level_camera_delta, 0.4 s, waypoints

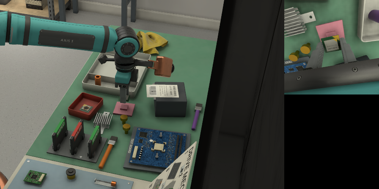R -29 993 1303, 0 100 0, 17 0 99, 37. Camera 1056, 2 60 80, 100 -3 0

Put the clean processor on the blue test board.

R529452447500500500495
